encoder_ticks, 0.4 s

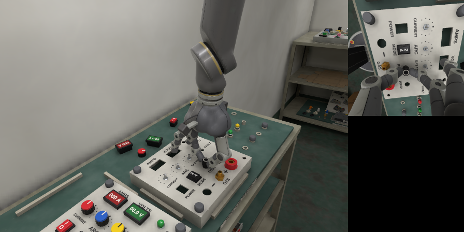R joints -26 42 -16 127 43 16 -29, 469 76 86, 5 0 -100, 99 -12 5, 14, tips 0 -20 175, 30 95 176, 0 18 177, -30 95 176. Torso joints 941. Base. Camera 179 510 501, 60 -65 -48, -75 -66 -5
1750,2521,1861,3498,2538,2228,1718,14,0,-20,175,30,95,176,0,18,177,-30,95,176,941,0,0,2048

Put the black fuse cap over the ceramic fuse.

1564,2586,1670,3477,2674,2362,2186,0,0,-5,169,30,95,176,0,-6,167,-30,94,176,941,0,0,2048
